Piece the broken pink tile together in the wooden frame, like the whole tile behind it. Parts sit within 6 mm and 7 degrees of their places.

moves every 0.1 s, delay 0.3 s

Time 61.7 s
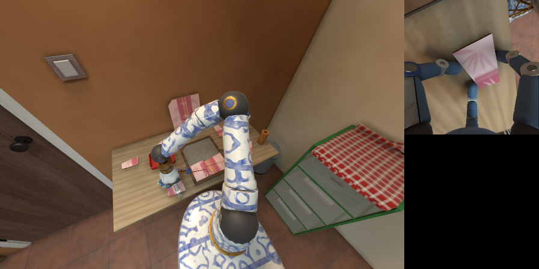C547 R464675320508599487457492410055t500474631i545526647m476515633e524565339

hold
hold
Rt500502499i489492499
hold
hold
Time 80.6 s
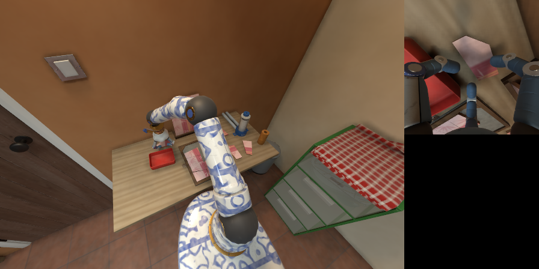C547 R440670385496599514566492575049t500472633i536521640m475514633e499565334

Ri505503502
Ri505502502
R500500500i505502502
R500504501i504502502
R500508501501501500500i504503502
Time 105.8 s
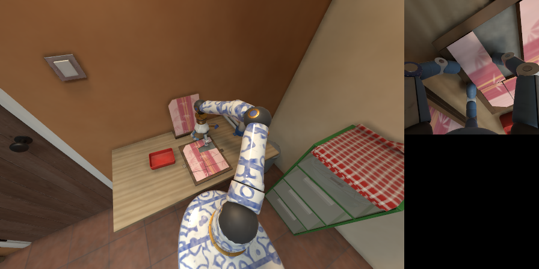C547 R500673396504599488445492417053t500472632i540524647m474515634e550584347

Ri493496500
Ri494496500
hold
hold
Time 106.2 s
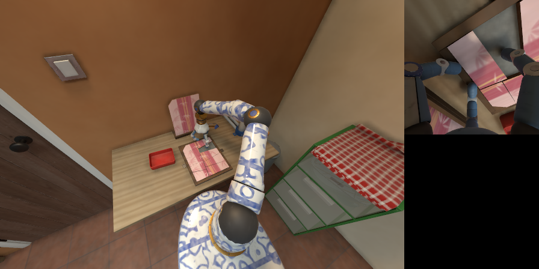C547 R500673396504599488445492417060t500474631i551530647m476515634e550584347

hold
R500493500t500495502i496497500m499499499
R500486500502500500500i491494497
R502479499507502501500t500496501i490494495
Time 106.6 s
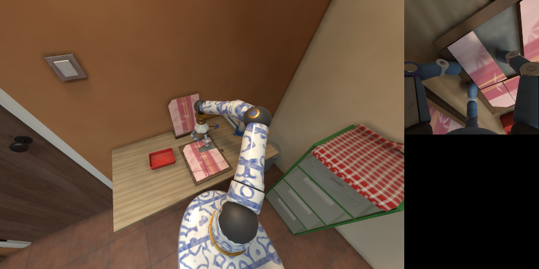C547 R500673396504599488445492417056t500474631i545527647m476515634e551584347

R505476498513505502500t500499500i490494491e517473479
R511476496521512504500i489494488e525462466
R516478495528520507500i491494490e524452453
R522484493529529510500t500500502i497498501m505497498e515449447
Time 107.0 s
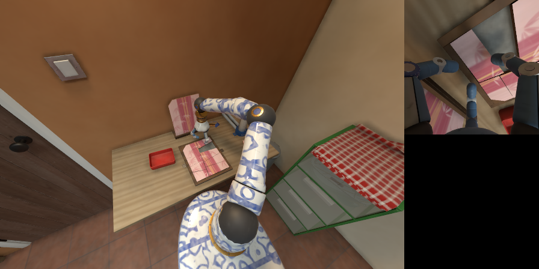C547 R500668396504600492444496417053t500469633i537522645m475514633e552580345

R528491492526536514500t500498502i500500499m501500500e502453448
R532497491518540517500t500502499i498499498e494463457
R534499491511542518500t500503499i495497496m504498498e493474468
R536500493505543518500t500510495i488493493m512493493
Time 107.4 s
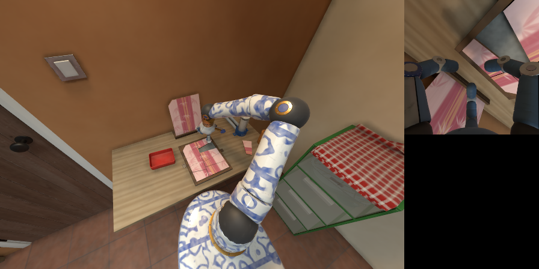C547 R508659395497594533419517444044t500469634i527516636m477513632e560562327

R537500494501542519500t500501500i500500499m498501501
R537500494500542519500
R537500494501542518500m492505504e501493486
R536500493501543517500e501494488
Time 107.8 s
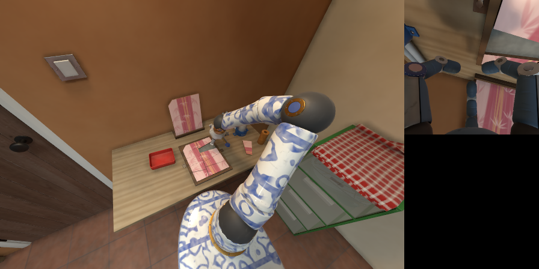C547 R523658392499588548400498503030t500474631i520512631m483510629e558549313

R536500493501542517500e500495489
R536500494502542517500i500500501e499495490
R536500494503542517500e499496491
R537500494504542517500e500497492
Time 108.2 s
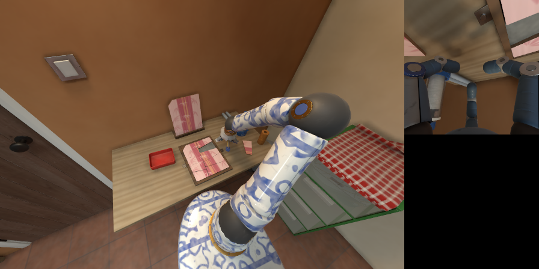C547 R538658389505588547424473559041t500471633i525514632m476514633e558546306

R537501494504542516500e502499494
R534505495498542514500e511506501
R530511496491540513500e521515511
R525518499482534510500
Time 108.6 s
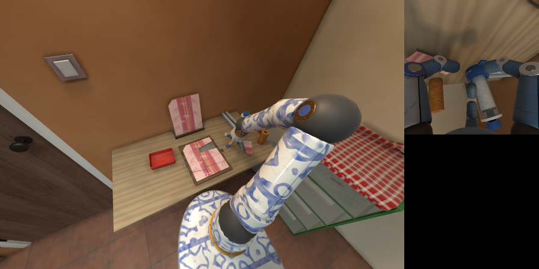C547 R554658387512588546479457588042t500471633i525514633m475514633e558545302

R519523500476527506500
R510521500478517503500
R504514500484509501500
R502506499492504500500
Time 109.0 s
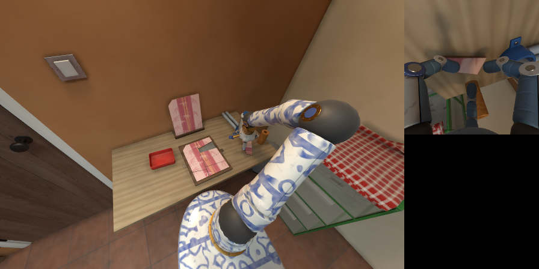C547 R565663385516595527530469590042t500471633i525514633m475515633e566551307

hold
hold
hold
Rm500499504
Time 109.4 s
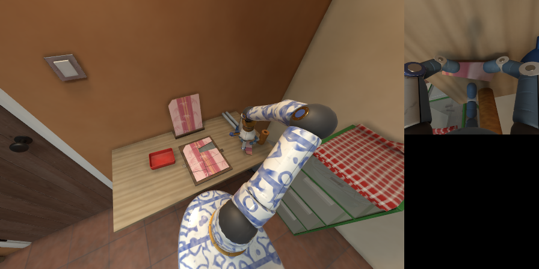C547 R568669384516599500547492588042t500471633i525514633m475515633e571561318

Rm493504504
Rm492504504
Rm491505504
hold
Rm495503503
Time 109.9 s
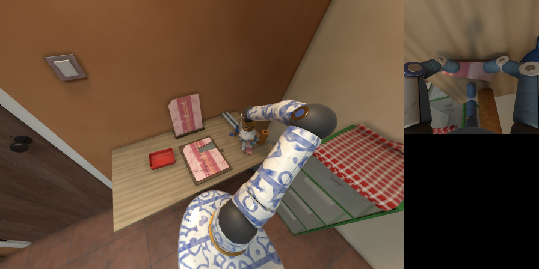C547 R568669384516599500547492588042t500471633i525514633m474515636e570561318

Rm496503503
Rm496503503
Rm496502503
Rm496502503
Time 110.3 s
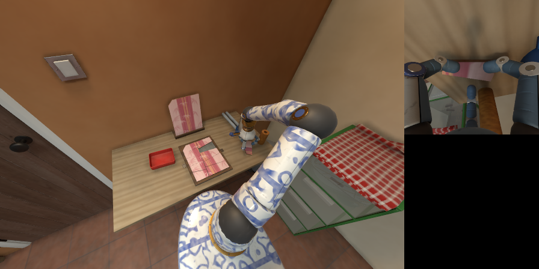C547 R568669384516599500547492588050t500471633i525514633m465520640e570561318

Rm495502502
Rm495503502
Rm495503502
R499504501m495503502
R499509501m496503502
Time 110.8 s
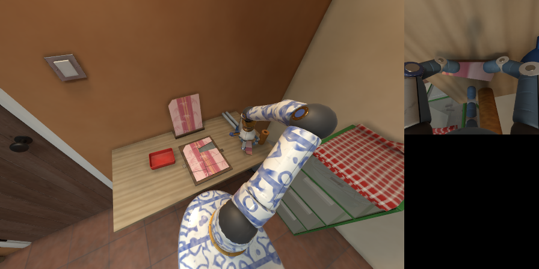C547 R568669384516599500547492588055t500471633i525514633m458524644e570561318

R500511500
R500511500
R500508500
R500506500
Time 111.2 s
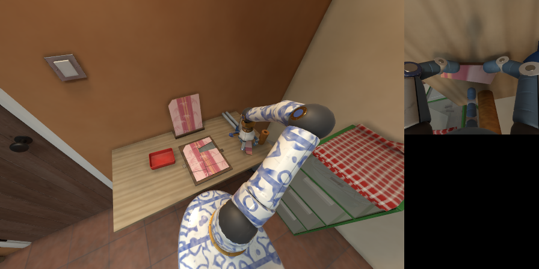C547 R568672384516599500547492588059t500471633i525514633m452528647e571561319

hold
hold
hold
Rm514492500
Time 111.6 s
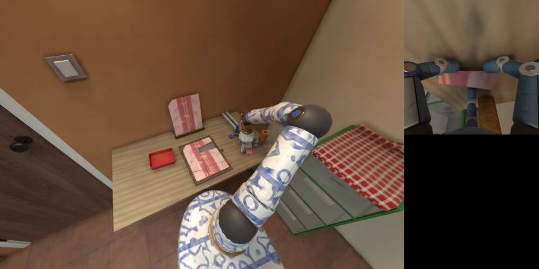C547 R568675384516599500547492588060t500471633i525514633m452528647e571563320

hold
Rm513492500
Rm514491498
Rm514491498
hold
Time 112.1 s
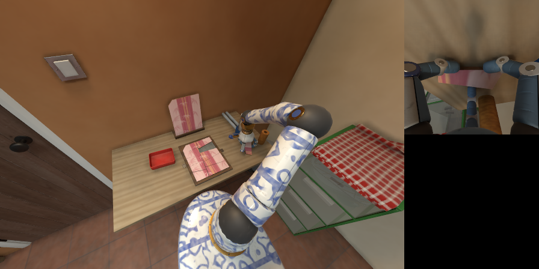C547 R568675384516599500547492588055t500471633i525514633m458524647e571563320

Rm514491497
Rt500502499
hold
hold
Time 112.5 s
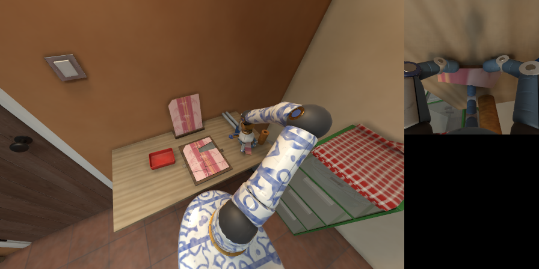C547 R568675384516599501547492588053t500470633i526513633m462522647e571563320

R500496500
R499490500501500500500e502496494
R498481500505501500500
R494475499510502501500
R485471499517506502500
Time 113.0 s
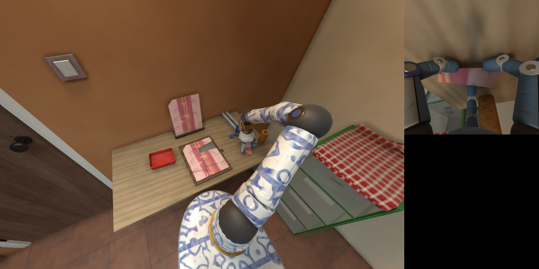C547 R568674384516599501547492588052t500470633i527512633m463522647e571563320

R476472498522511504500
R464478497523516508500
R454485498521519511500
R446492499516521515500e460481492
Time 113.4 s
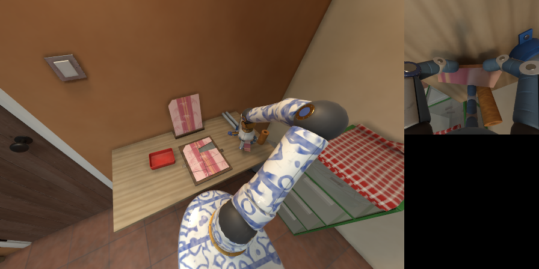C547 R564663384515597518552477582052t500470633i527512633m464522647e567554312

R440498499510523517500e466489500
R439503500501525516500e478499512
R439506502491526513500e488508524
R444511504481526508500e496520542
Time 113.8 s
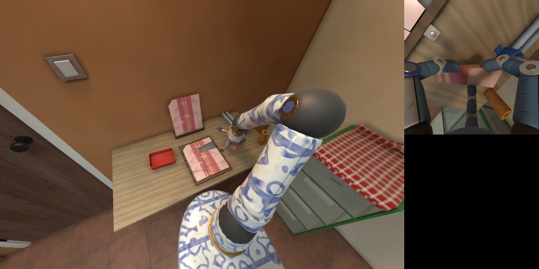C547 R544658384508591540577469556052t500470633i527512633m464522647e551542303

R448516504474525503500e495532557
R457518503471522498500e490541561
R467517502473517495500e484544556
R480512501479511495500
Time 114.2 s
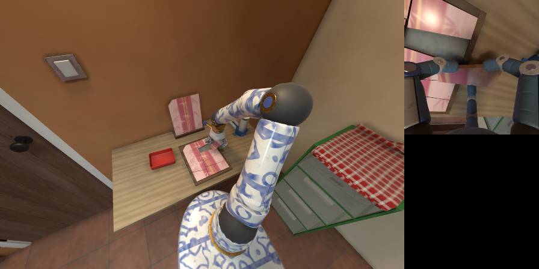C547 R520661385507597522596488525052t500470633i527512633m464522647e544545313

R490507500487506496500
R496503500494502498500
hold
hold
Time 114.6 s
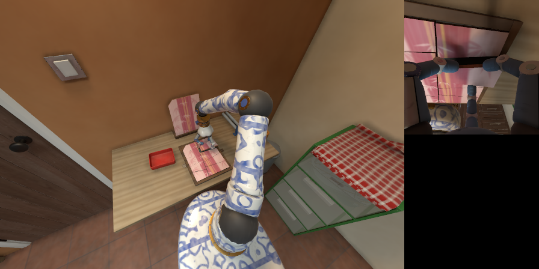C547 R508668384514598485599487508052t500469633i527512633m464522647e539561335

hold
hold
hold
R501501499501501499500
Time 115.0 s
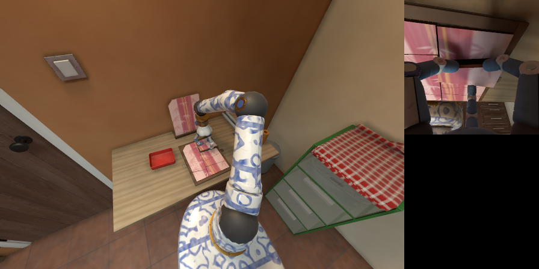C547 R507668384515597482599486507052t500469633i527512633m464522647e537564338

R502504498501502499500
R502505498501502499500
R501505499
R500505500500501500500
R499504499
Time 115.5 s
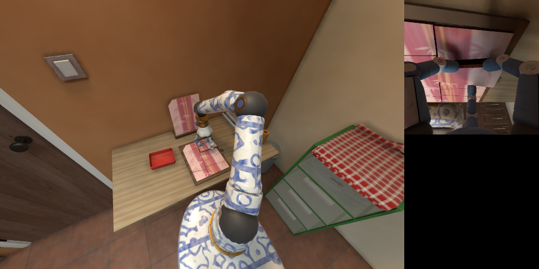C547 R507669384516597483599485506052t500469633i527512633m464522647e537564338

R498501498
R498500499498500500500
R499501500495500500500
R500501503496500501500
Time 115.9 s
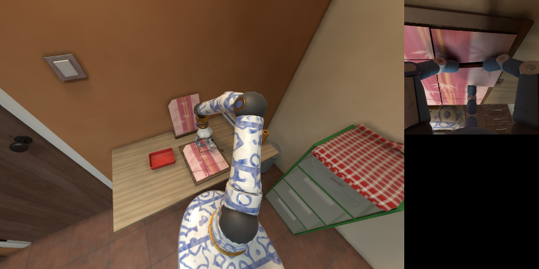C547 R507671383516597482599485504052t500470633i527512633m464522647e536565338

R499501504499499502500
R499500505502499502500
R499500505
hold
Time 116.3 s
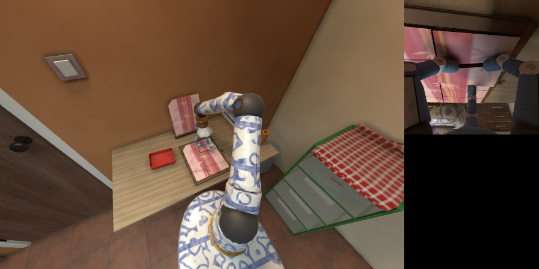C547 R507671384515596478599486505052t500470633i527512633m464522647e536567340

hold
R500500500
hold
Rm490506500
Rm487507500
Rm486508500
Rm492504500
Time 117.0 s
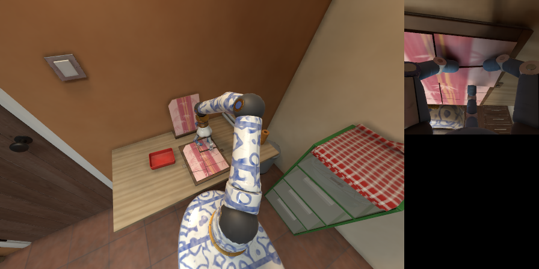C547 R506672385513597480599487505052t500470633i527513633m464522647e537567340

Rm501499499
Rm505497499
hold
Rm503498500
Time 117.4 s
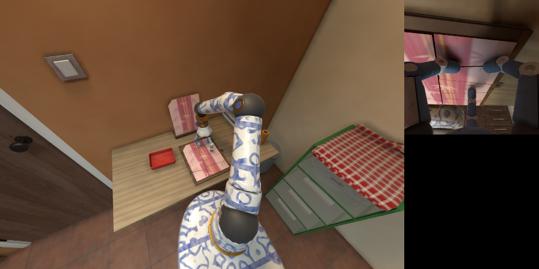C547 R506672385514597480599487505060t500472632i525514633m451529647e537567340

hold
hold
R500489500t500491509i509505510m507496499
R500477500501499500500t500481514i516510513m502499500
R499465498503498502500t500476512i517510510m496502500e505480483
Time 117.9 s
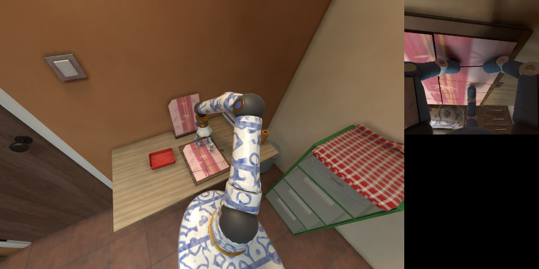C547 R506672385514597480599487505056t500472632i525514633m456526647e537567340

R497458494505495503500t500478506i519511505m488506500e508474475
R494453488507487505500t500480502i518510502m485508500
R490452481509479507500t500485500i515509501m487507500
R485452473511469509500
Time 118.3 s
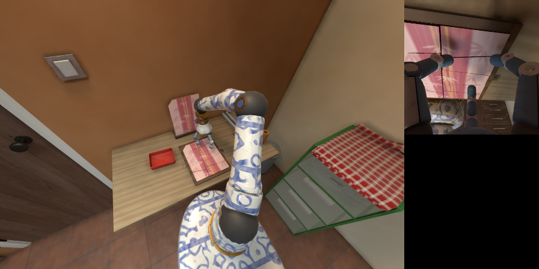C547 R506663385513598482599488506076t500455645i538522645m458524646e537562336

R481454466513462509500t500496500e505462435
R478459463514458507500i502501500e497466430
R479465464514459504500e479470425
R484478473510469501500e467479437
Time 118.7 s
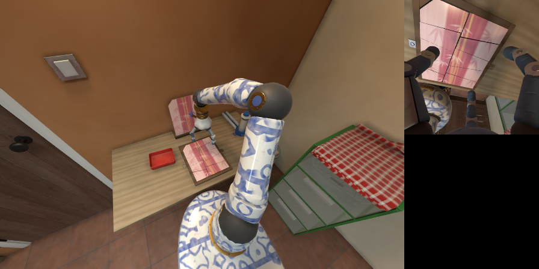C547 R502643378506600498594495534115t500434646i556533647m443533647e540547318

R490491482506479500500e496493471
R493493488505485500500e528502492
R496491491506488501500e533504496
R495494492505492501500
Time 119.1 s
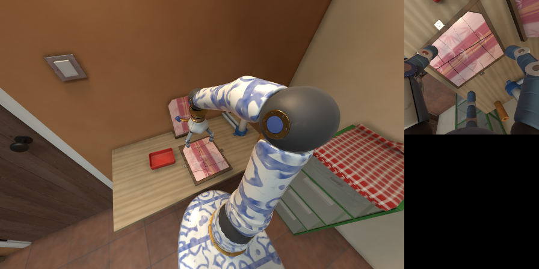C547 R494629365495598518563489577118t500433647i558534647m442533647e532534289

R496498495503495500500
R499500499501498500500
hold
hold
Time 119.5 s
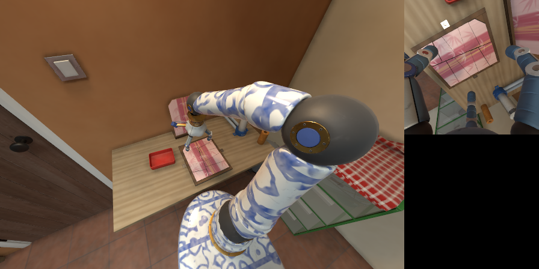C547 R491626361491596525549482585118t500433647i558534647m442533647e542535285

hold
hold
hold
hold
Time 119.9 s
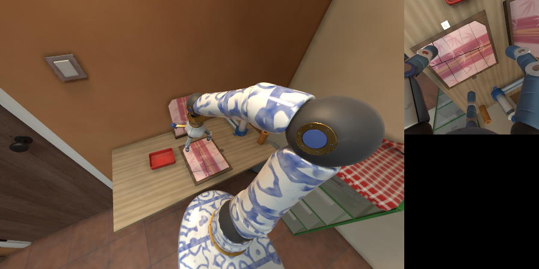C547 R491626360491596526547481586118t500433647i558534647m442533647e543535285

hold
hold
hold
hold
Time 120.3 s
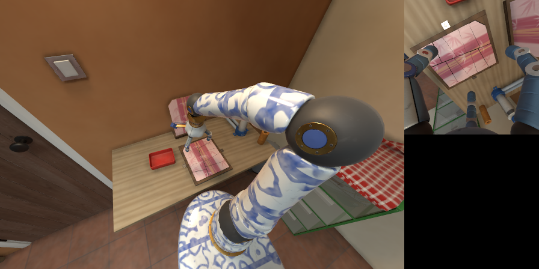C547 R491626360491596526547481586118t500433647i558534647m442533647e543535285

hold
hold
hold
hold
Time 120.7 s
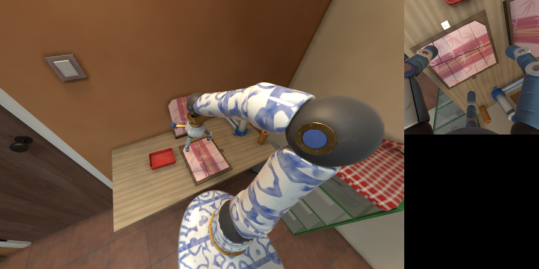C547 R491626360491596526547481586118t500433647i558534647m442533647e543535285

done
